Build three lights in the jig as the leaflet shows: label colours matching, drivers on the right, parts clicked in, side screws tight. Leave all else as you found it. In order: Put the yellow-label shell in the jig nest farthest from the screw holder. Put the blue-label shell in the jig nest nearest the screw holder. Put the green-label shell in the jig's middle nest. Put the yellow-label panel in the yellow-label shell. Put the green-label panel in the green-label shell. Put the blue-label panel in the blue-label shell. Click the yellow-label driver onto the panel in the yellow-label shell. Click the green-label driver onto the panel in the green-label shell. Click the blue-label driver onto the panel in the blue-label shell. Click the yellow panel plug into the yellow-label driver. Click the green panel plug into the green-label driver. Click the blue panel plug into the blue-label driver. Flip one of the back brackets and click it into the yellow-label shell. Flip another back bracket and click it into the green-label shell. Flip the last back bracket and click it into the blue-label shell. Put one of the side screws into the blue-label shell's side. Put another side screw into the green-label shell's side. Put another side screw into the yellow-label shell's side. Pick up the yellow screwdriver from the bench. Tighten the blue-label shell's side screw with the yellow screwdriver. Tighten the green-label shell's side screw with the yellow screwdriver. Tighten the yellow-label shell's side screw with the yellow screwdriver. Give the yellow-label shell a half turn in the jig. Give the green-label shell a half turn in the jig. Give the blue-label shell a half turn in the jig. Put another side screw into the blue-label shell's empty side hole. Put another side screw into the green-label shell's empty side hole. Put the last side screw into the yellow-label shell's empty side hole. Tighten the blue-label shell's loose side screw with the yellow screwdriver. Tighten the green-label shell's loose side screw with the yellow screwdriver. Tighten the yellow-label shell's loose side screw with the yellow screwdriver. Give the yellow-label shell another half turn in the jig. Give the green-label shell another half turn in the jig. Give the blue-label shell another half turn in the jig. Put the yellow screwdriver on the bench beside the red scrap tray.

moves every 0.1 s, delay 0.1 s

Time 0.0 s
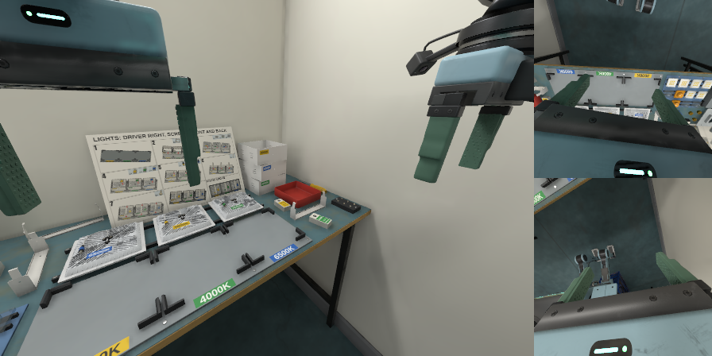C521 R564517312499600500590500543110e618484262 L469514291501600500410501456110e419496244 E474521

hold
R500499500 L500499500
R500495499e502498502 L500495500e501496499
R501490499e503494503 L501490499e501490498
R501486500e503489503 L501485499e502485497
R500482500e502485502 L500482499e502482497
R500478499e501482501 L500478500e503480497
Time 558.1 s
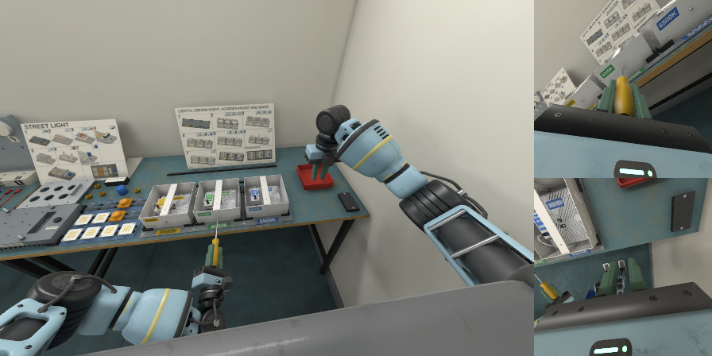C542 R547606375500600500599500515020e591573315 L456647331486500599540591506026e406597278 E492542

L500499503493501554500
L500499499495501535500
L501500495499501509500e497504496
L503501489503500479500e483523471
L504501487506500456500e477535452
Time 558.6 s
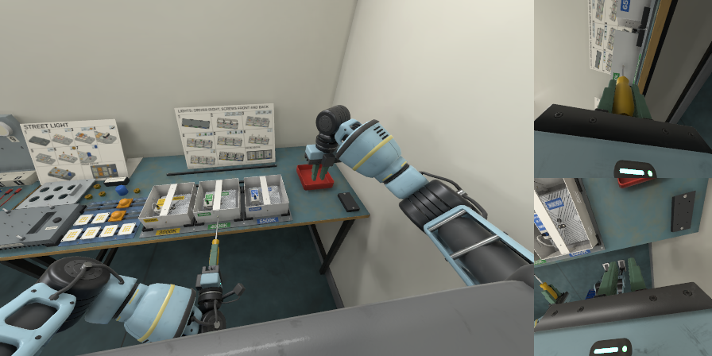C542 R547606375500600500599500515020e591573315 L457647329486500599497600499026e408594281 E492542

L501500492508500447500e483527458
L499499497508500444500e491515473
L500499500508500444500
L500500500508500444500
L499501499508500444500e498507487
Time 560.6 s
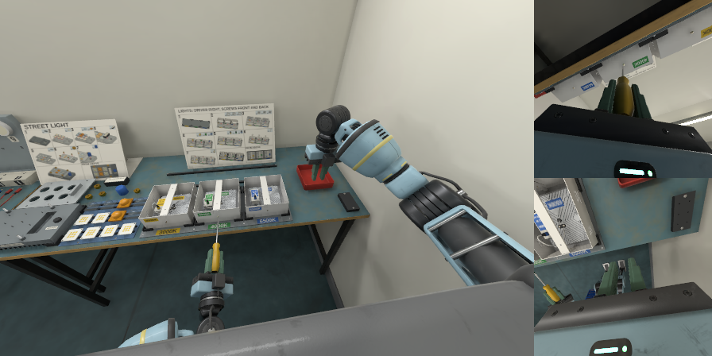C542 R547606375500600500599500515020e591573315 L457647326485501599417446488026e401616244 E492542

L500500500508500445500e502503493
L500500500508500444500
L500500500508500444500
L500500500507500446500e502503493
L500499500506501453500
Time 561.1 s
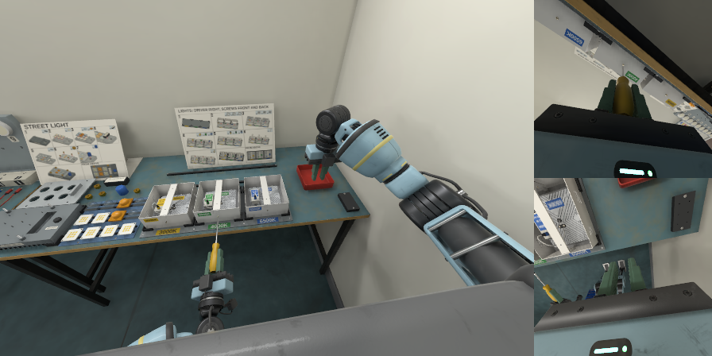C542 R547606375500600500599500515020e591573315 L457647326486500599412546487026e402618239 E492542

L499499500505500462500
L500500499504500474500
L501500500503500485500
L500500500501500493500
hold
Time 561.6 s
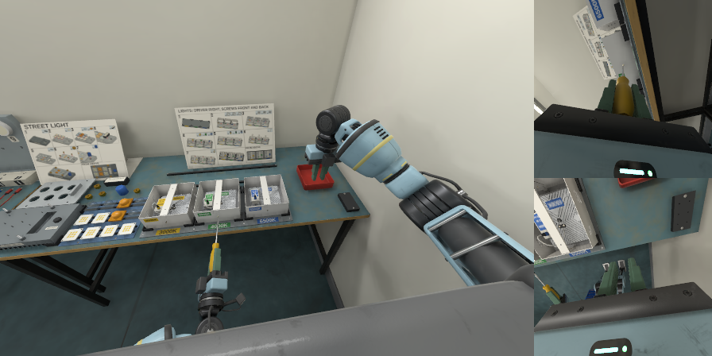C542 R547606375500600500599500515020e591573315 L457647326486500599447585493026e403619237 E492542

hold
L500500500
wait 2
L498500505e499498506
L497500509
L497499509
L499500507
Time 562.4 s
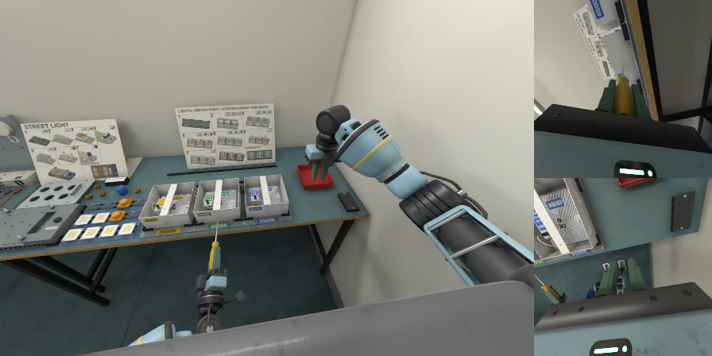C542 R547606375500600500599500515020e591573315 L456647329486500599448585493026e403618239 E492542

L499500506
L499500506
hold
L500499504
hold
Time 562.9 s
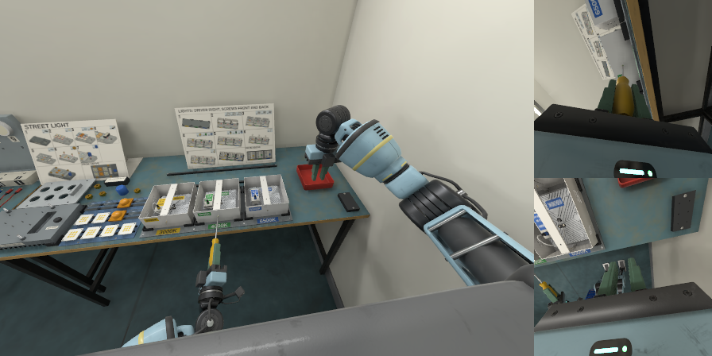C542 R547606375500600500599500515020e591573315 L456647331486500599448585493026e403618240 E492542

hold
L499499504497501524500
L499499504493501549500e496496510
L500499504492500559500e496495513
L500500504492500560500e497495513
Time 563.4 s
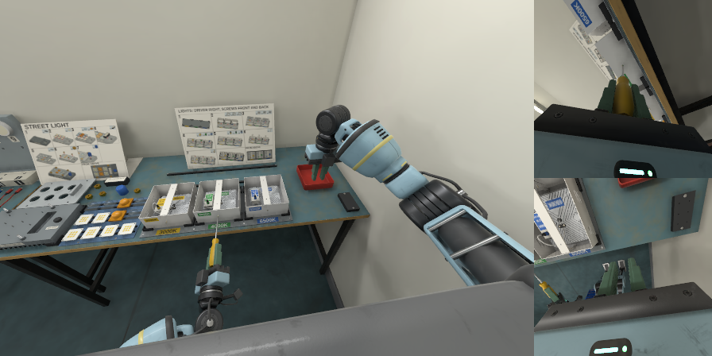C542 R547606375500600500599500515020e591573315 L456647331486501599416553488026e402617242 E492542

L499500504492501560500e497494512
L499500504491501560500e496494512
L499500504491500560500e497494512
L500500504492500560500e498494513
L499500504491500560500e498494513
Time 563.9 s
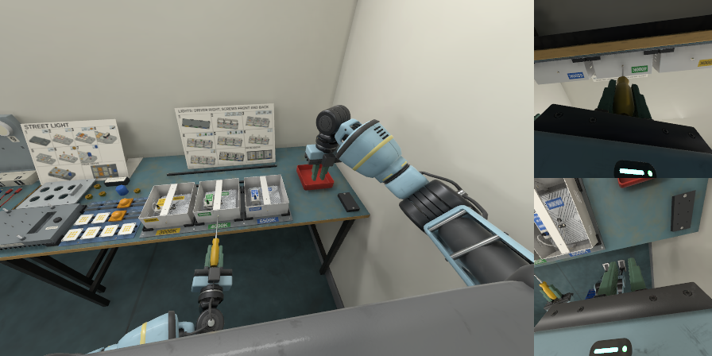C542 R547606375500600500599500515020e591573315 L456647331486500599416447488026e401615248 E492542

L499500504491500560500e498494513
L499500504491500560500e498494513
L499500504491500560500e498493513
L499500504492500560500e499493514
L499500504492500560500e499492514
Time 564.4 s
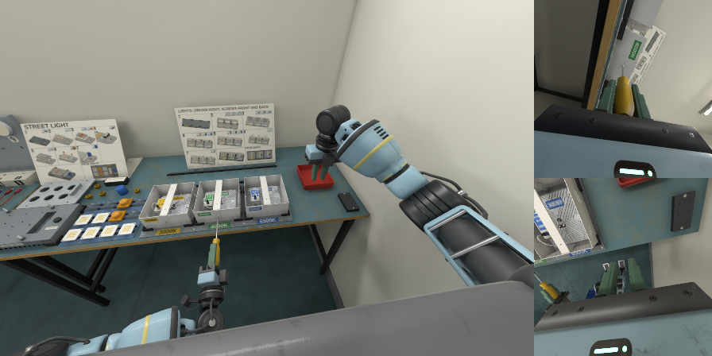C542 R547606375500600500599500515020e591573315 L456647331486500599510401502026e400611254 E492542

L499499504491500560500e500492514
L499499504492500560500e500492515
L499500504492500560500e501492515
L499500504492500560500e502492516
L499499504492500560500e501491516
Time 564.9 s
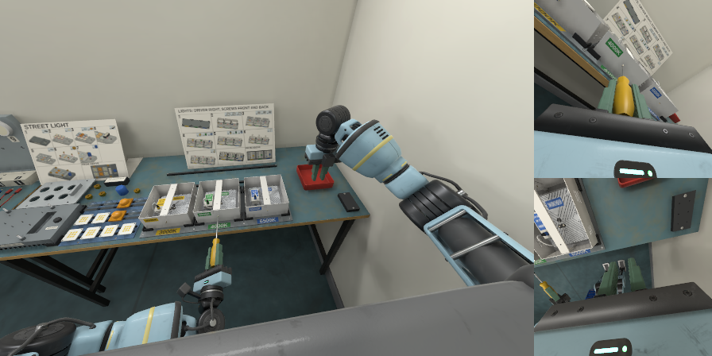C542 R547606375500600500599500515020e591573315 L456647331486500599593466514026e400608261 E492542

L499500504492500560500e502491516
L499499504492500560500e503490516
L499499504492500560500e503489517
L499499504493500560500e504488518
L499499504493500560500e505488518
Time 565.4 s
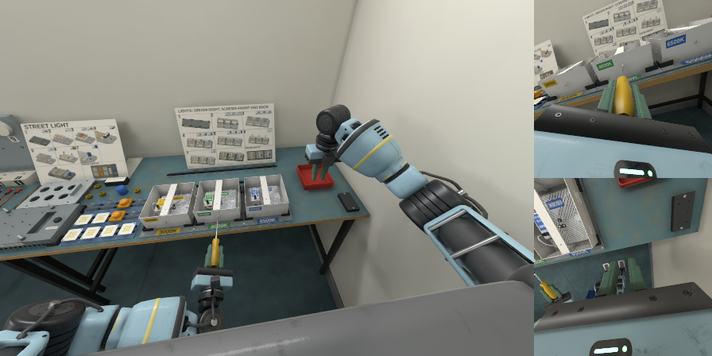C542 R547606375500600500599500515020e591573315 L456647331486500599578561511026e401604268 E492542

L499499504492500560500e505487518
L499499503493501556500e506488517
L499499500496501536500
L501499495499500510500
L503500490503500480500e494513483
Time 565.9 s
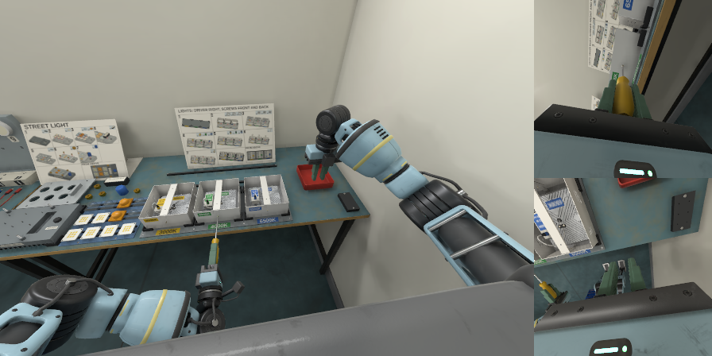C542 R547606375500600500599500515020e591573315 L456647330486500599493600499026e403599275 E492542

L503501487506500456500
L501501491508500446500
L501499497508500444500
L500500500507500445500e497508485
L500500500508500445500
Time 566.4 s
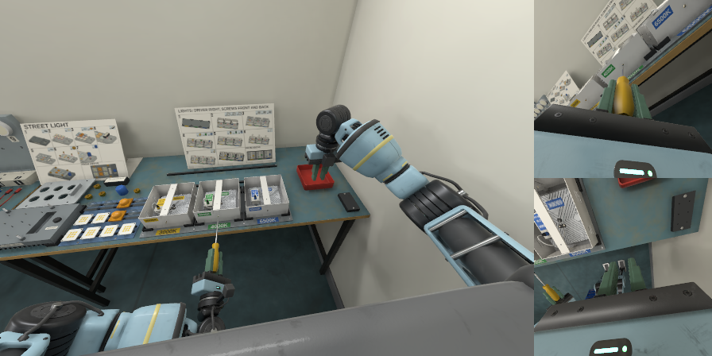C542 R547606375500600500599500515020e591573315 L457647326486500599563577509026e401605265 E492542

L500500500508500444500e498507487
L500501499507500444500
L500499500508500444500
L500500500508500445500e499506488
L499500500508500445500
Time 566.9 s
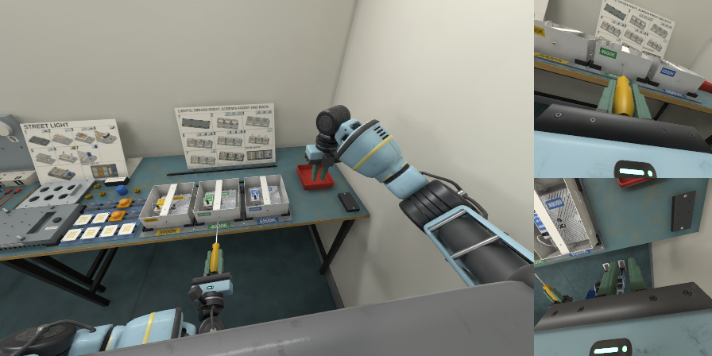C542 R547606375500600500599500515020e591573315 L457647326485500599598483514026e400610257 E492542

L499500500507500444500e499505489
L500500500507500444500
L500499500508500445500e500505490
L500500499508500444500
L500500500508500444500e501504490
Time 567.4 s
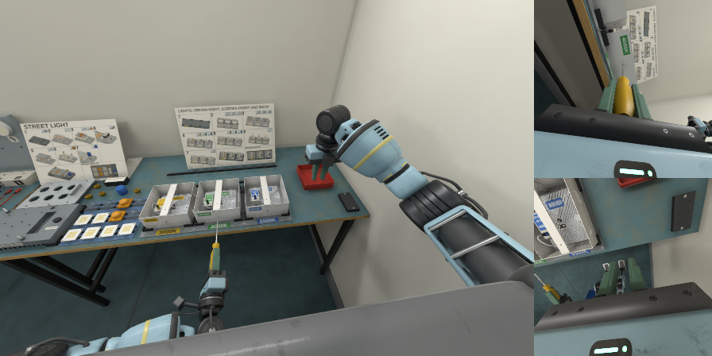C542 R547606375500600500599500515020e591573315 L457647326485500599534406505026e400613251 E492542

L501500500508501445500
L500500500507500444500
L500501499507500444500e501504490
L500499500508500444500
L500500500508500444500e501504492
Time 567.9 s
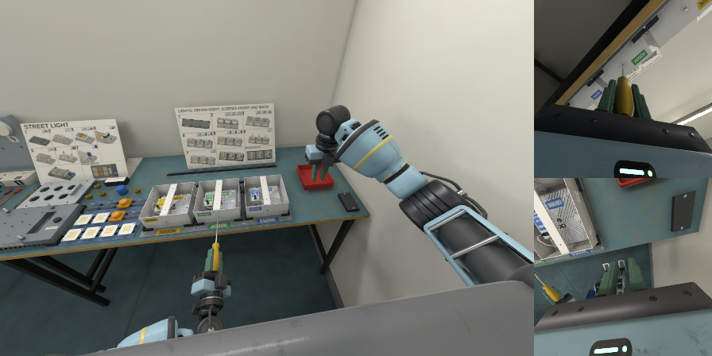C542 R547606375500600500599500515020e591573315 L457647327485501599428431490026e400616244 E492542

L500500500508501444500
L501500500508501444500
L500499500507500445500e502503492
L500500499507500445500
L500500500508500446500e502502493
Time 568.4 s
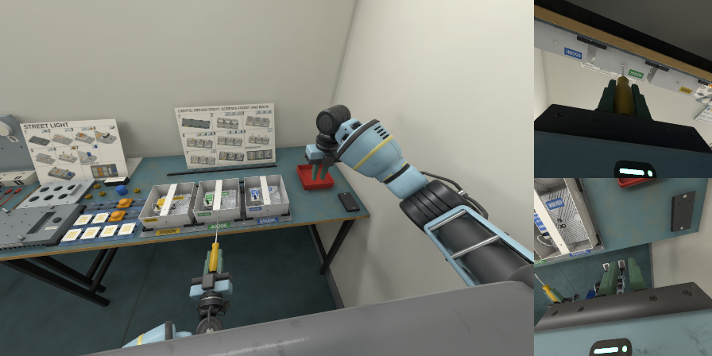C542 R547606375500600500599500515020e591573315 L457647326486501599405529487026e401618239 E492542

L500500500507500453500
L500499501505500462500
L500501500503500474500
L500500500502500484500
L500500500501500493500
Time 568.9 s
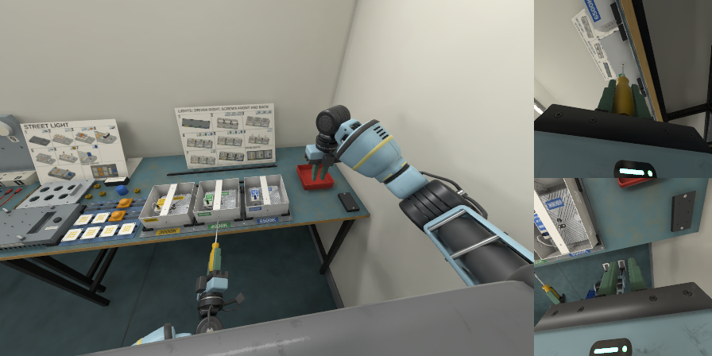C542 R547606375500600500599500515020e591573315 L457647327486500599445583492026e403619237 E492542

hold
hold
L500500500500500500500
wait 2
L499499505
L498499509e499498508
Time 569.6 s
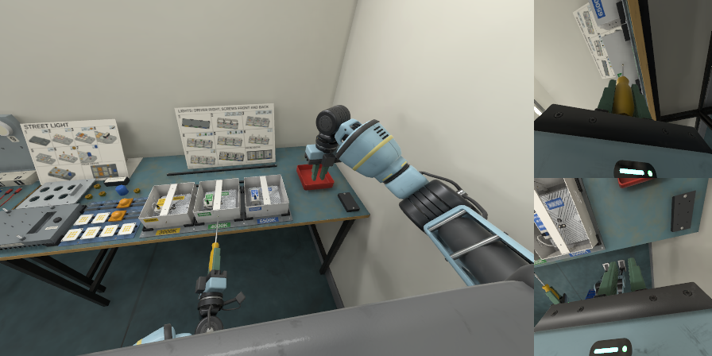C542 R547606375500600500599500515020e591573315 L457647327486500599451587493026e403619236 E492542

L498499509
L498500507
L499500506
L500500506
hold
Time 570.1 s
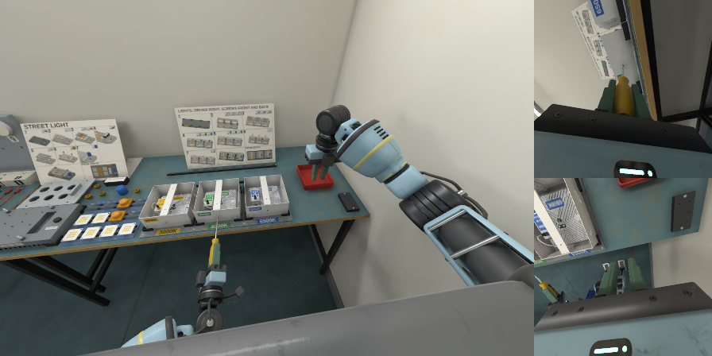C542 R547606375500600500599500515020e591573315 L456647331486500599450587493026e403618239 E492542

hold
L499499504
hold
L499499504499501504500
L500500504497500524500
L500500504494500547500e497496510
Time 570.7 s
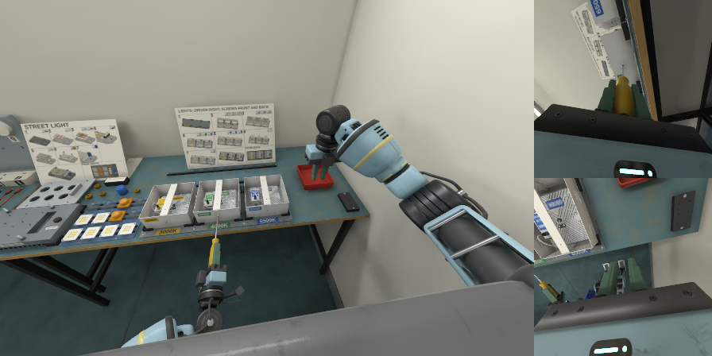C542 R547606375500600500599500515020e591573315 L456647331486500599449585493026e403618240 E492542

L499499504492500558500e495494513
L499499504491501560500e495494512
L499500504491501560500e496494511
L499500504492500560500e497494512
L499500504492500560500e497494512
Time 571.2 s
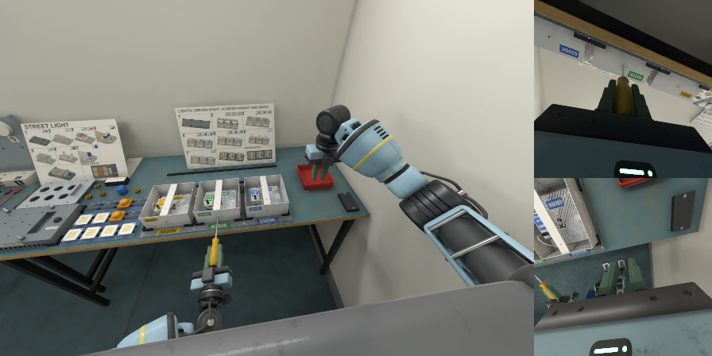C542 R547606375500600500599500515020e591573315 L456647331486500599401502486026e401616244 E492542

L499500504491500560500e497494513
L499500504491500560500e498494513
L499500504491500560500e498494513
L499500504491500561500e499494513
L499500504492500561500e499494513
